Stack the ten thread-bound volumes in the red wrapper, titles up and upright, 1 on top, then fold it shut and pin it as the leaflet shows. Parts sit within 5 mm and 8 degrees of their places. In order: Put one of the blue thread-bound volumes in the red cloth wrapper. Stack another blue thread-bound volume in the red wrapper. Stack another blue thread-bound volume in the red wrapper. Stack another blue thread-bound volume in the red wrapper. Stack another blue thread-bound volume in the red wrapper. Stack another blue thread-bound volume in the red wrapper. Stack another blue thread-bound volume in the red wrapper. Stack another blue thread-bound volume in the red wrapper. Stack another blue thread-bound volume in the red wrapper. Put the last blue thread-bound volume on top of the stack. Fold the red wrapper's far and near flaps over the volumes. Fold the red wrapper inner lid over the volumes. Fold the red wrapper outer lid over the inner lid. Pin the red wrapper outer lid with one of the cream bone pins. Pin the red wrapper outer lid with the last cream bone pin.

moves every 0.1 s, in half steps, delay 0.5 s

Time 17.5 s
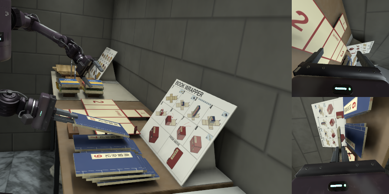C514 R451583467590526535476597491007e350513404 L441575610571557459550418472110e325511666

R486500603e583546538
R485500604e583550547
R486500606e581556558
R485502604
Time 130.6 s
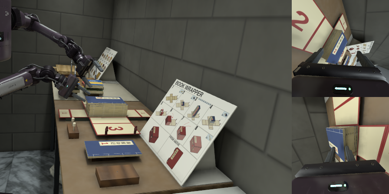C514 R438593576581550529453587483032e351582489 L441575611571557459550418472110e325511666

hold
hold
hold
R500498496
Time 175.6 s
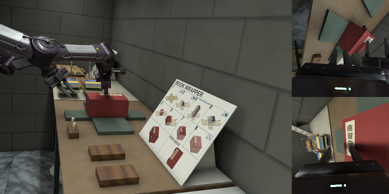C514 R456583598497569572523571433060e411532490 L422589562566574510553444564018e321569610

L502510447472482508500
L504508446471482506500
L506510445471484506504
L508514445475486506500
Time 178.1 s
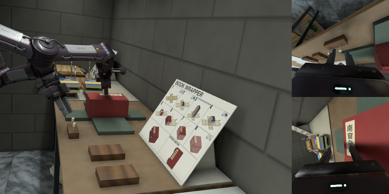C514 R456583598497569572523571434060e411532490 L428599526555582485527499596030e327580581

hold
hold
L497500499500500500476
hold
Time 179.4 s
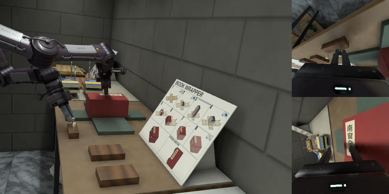C514 R456583598497569572523571434060e411532490 L432606525555582484527500596010e330578583

L489482535518512484500
L488496545522516479500
L487500548524518478500e503458618
L487500548524518478500
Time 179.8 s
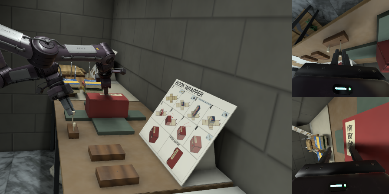C514 R456583598497569572523571434060e411532490 L432598525555582485528499596010e330579579

L486502546524518478500
L485502545524520478500
L486502546524520478500
L486502546524518478500
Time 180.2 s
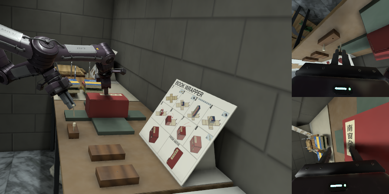C514 R456583598497569572523571434060e411532490 L430594533564576490536482592010e329577590

L488500545524518478500
L487500543524518478500
L485500545524518478500
L485500545524516478500
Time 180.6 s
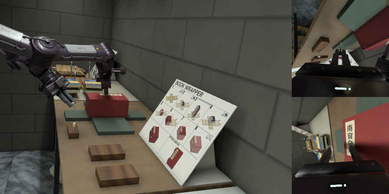C514 R456583598497569572523571433060e411532490 L428594544575565493543459580010e330561616

L485500545524516478500
L485500545524518478500
L486500542524518478500
L486500542526518477500
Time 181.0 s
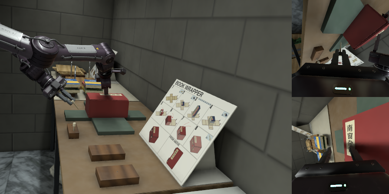C514 R456583598497569572523571433060e411532490 L425595555584553493545438564010e328547629

L483500541526518477500
L483500541524518478500
L485500540525518480500
L486500542525518480500
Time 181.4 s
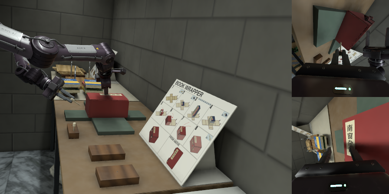C514 R456583598497569572523571433060e411532490 L422595565591540489540420545010e322542635

L485500540524518478500
L483500541524518478500
L483502541522518479500
L490502537521516480500
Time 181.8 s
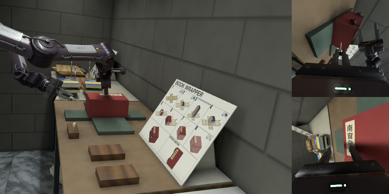C514 R456583598497569572523571433060e411532490 L419595575595527482530408523009e314538638

L498502532518514484500
L512504523513508490500
L524504516507504493500e524506497
L532504510e530508495
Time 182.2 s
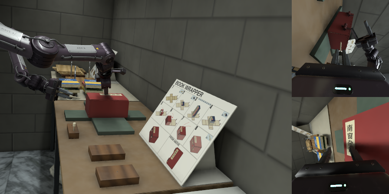C514 R456583598497569572523571433060e411532490 L415595585595515473516401502010e309534640

L533506508
L521504503
hold
hold
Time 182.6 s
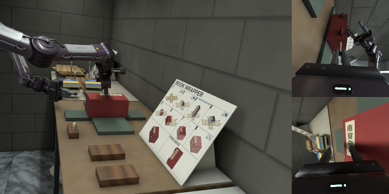C514 R456583598497569572523571433060e411532490 L417596591594508466505401489010e308534640

hold
hold
hold
hold
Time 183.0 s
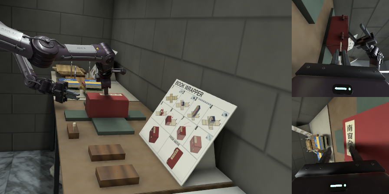C514 R456583598496569572523571433060e411532490 L422598593594507466504401489010e313535639

hold
hold
L501498497
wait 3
L506496501
L514494503
L515496498500502500500
L512498493
L511498495
L510498501
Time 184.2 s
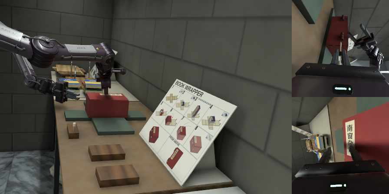C514 R456583598497569572523571433060e411532490 L422598593594508466504401489010e313535639

L506498501
hold
L499498498
hold
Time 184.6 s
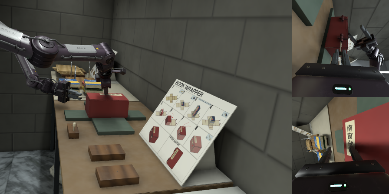C514 R456583598497569572523571433060e411532490 L426597593593508465504401489010e315536638

L502498499
L508498502
L517498504
L520498506
L523498507
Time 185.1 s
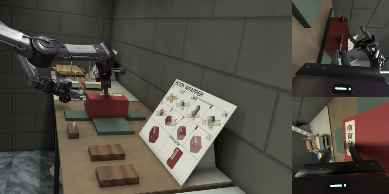C514 R456583598497569572523571433060e411532490 L427597594593508465504401489010e315536638

L522498505502496499500
L520498502502492499500
L514498500500494500500
L513498502500496500500
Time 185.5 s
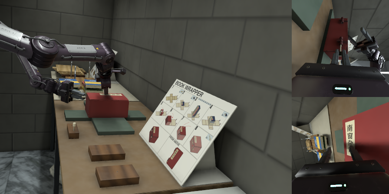C514 R456583598497569572523571433060e411532490 L430597595593507465504401489010e317536638

hold
hold
hold
L501498497500500500516
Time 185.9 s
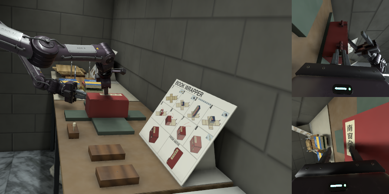C514 R456583598497569572523571433060e411532490 L435597596594507468504401488010e319538637

hold
hold
hold
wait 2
L493498497
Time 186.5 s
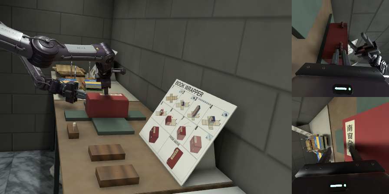C514 R456583598497569572523571433060e411532490 L436597597595507469504401489010e320538636

L475496494
L453492489498498501500
L447488476493494507500e474484511
L452486461485490514500
L465484451478486518500
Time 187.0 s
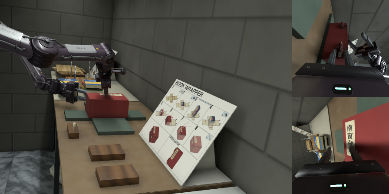C514 R456583598497569572523571433060e411532490 L436597596595507469504401489026e320538636

L473484446475484520500
L480484444475482520500
L481484446476482522500
L487488445476482522500
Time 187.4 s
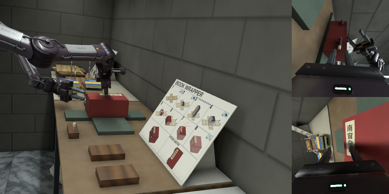C514 R456583598497569572523571433060e411532490 L428596594595509471507401491026e315536638

L493494443475482520500
L502498442475484520500
L509502443475484520500e543520485
L509504443474482523500
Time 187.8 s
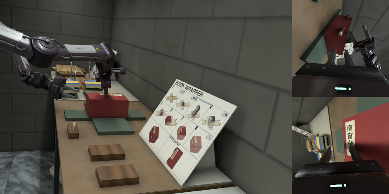C514 R456583598497569572523571433060e411532490 L421592583596519481522403511026e311535639

L509502443476482522500
L509504443476482522500
L511504442473482521500
L511504442475482520500
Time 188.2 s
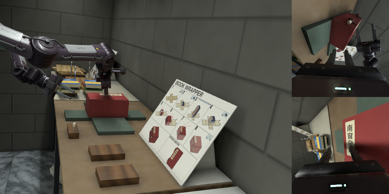C514 R456583598497569572523571433060e411532490 L420591571594532489534412533026e315539637

L508504441476484522503
L508504441476484522500
L508504441474482523500
L508504441474482523500
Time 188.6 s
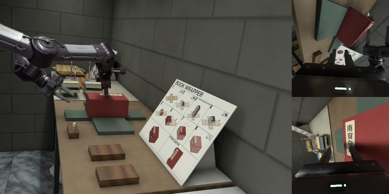C514 R456583598497569572523571433060e411532490 L422592559588546494542427554026e325544632

L506504442476482522500
L505504440475482520500
L507504439475482520500
L507504439474484523500
